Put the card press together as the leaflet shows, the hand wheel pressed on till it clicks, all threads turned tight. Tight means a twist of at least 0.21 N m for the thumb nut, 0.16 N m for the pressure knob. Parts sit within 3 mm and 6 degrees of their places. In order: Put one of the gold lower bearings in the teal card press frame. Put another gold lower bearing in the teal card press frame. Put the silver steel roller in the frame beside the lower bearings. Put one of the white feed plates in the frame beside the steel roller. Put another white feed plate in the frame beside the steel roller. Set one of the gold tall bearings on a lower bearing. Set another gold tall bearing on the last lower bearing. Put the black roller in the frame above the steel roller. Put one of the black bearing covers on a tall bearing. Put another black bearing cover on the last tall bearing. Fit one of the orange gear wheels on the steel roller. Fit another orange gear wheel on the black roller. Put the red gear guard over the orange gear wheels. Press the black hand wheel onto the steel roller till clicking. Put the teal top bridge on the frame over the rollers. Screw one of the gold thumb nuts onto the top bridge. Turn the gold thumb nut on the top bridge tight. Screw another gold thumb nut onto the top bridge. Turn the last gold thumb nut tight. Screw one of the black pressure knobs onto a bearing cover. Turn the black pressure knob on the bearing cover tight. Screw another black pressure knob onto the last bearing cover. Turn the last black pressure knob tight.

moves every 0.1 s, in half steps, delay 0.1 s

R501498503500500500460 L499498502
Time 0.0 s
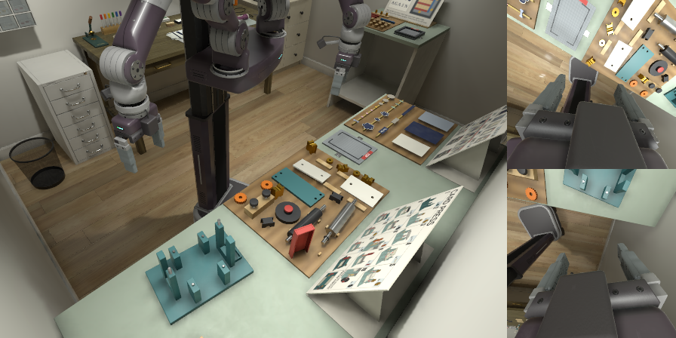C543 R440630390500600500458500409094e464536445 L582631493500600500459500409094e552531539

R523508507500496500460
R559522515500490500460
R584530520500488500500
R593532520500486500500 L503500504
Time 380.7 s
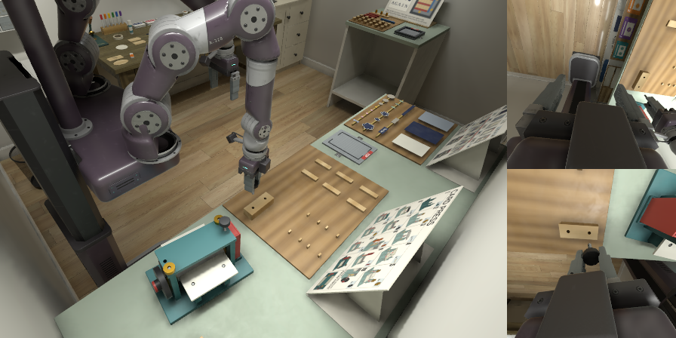C543 R506676411498600499449498414028e500549410 L482637485500600500570500429094e425541474

hold
hold
hold
R491498494497500502500
R485498486494500505500
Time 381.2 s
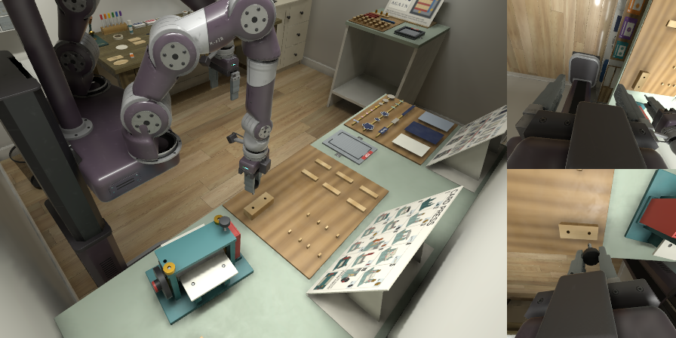C543 R506676411497600499449498414028e499549409 L482637485500600500570500429094e425541474

R487496482491500504500
R491496481490500503500
R496496481488500501500
R502496479489500498500
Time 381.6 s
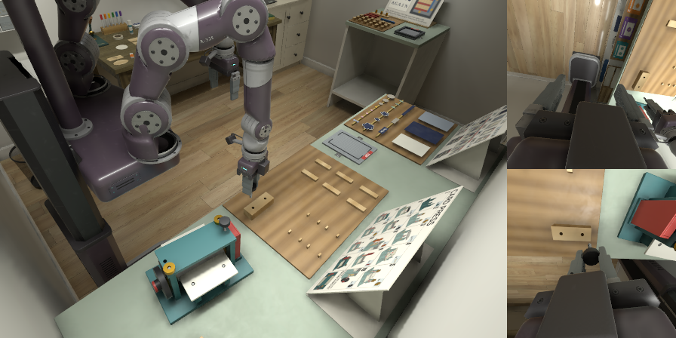C543 R504676406494599491449489414028e494550408 L482637485500600500570500429094e425541474

R506494478489500495500
R512494479490500493500
R517494483490498490500
R521494485492498489500
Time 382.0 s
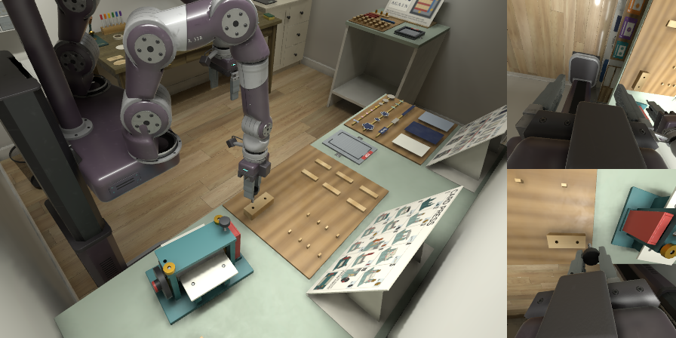C543 R507675402499599484449486415028e489551407 L482637485500600500570500429094e425541474

R523494494495498486500
R523496501499498486500
R521496509503500488500
R519496516507500490500
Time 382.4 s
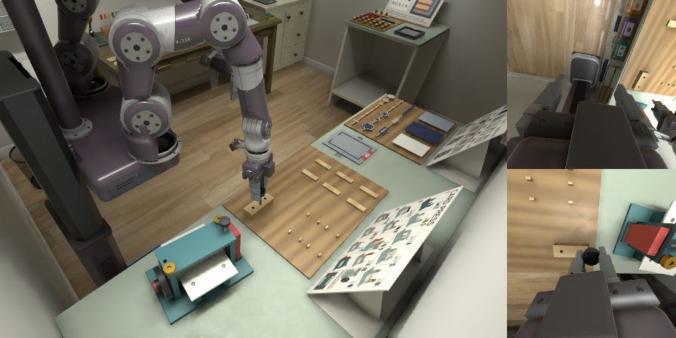C543 R513675401508598482449489415028e485552406 L482637485500600500570500429094e425541474

R516496518510498490500
R515496521512498489500
R511498522511498492500
R508498524513498493500
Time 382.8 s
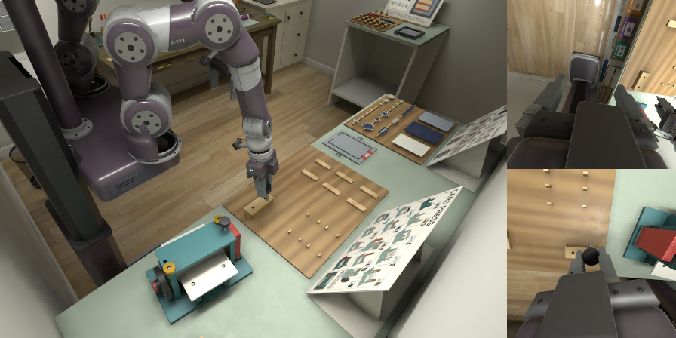C543 R517675406516598490449500414028e483553406 L482637485500600500570500429094e425541474

R504498526514498495500
R503496528513500498500
R500496527514500499500
R493500525514498502500
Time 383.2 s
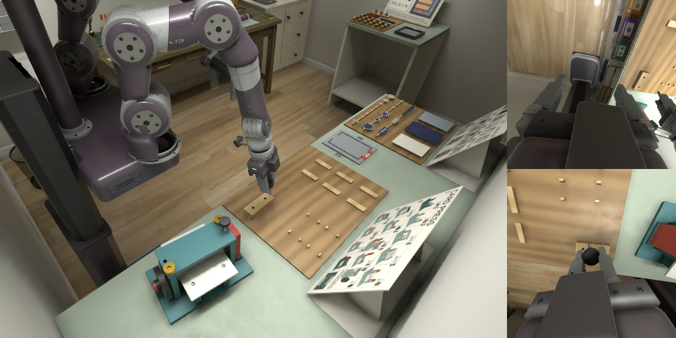C543 R519675412518598500450509414028e485552406 L482637485500600500570500429094e425541474

R475502510505498511500
R456504495499500518500
R450504489495500524500
R453504490495500524500
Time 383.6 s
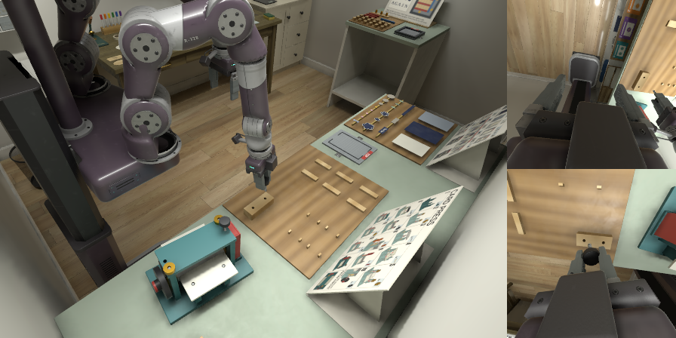C543 R511675412506600501449504414028e494549408 L482637485500600500570500429094e425541474

R468504493
R486502498498500504500
hold
hold
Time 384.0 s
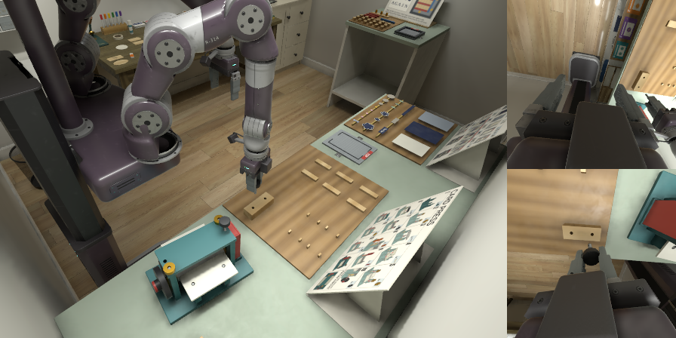C543 R508676411500600499449499414028e498549409 L482637485500600500570500429094e425541474

R497496490496500501500
R498498480491500501500
R500498476489500498500
R504496475486500495500
